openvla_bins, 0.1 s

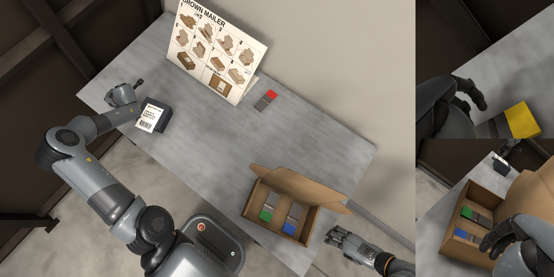R 433 361 816, -1 32 95, -73 -65 21, 52, tips 17 13 123, 27 80 124, 6 81 125, -16 81 121. L -378 -153 1096, 3 34 94, 88 43 -19, 36, tips 17 -10 113, 27 -81 114, 6 -44 75, -13 -40 66. Base. Camera 1827, 1 -31 -95

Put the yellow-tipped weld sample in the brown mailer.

128 128 128 128 128 128 137 128 128 128 128 128 128 128 128 128 128 128 128 128 129 131 128 128 128 70 128 128 126 128 127 127 128 128 128 128 128 128 128 128 128
